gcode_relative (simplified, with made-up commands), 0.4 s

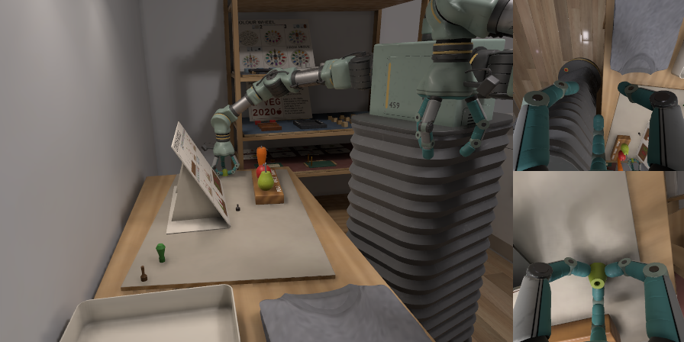R 333 -720 821, 0 0 -100, -97 -23 0, 24, tips 0 -21 132, 16 9 132, -17 10 132. L 347 260 1141, 0 0 -100, 98 17 0, 66, tips 0 41 146, 36 -21 146, -35 -20 146. Base. Camera 948 644 1306, -47 -83 -30, -87 50 -3

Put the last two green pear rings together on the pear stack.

T1 G91 G1 X-0.5 Y9.1 Z55.2 A0.0 B0.0 C0.0 S8.8
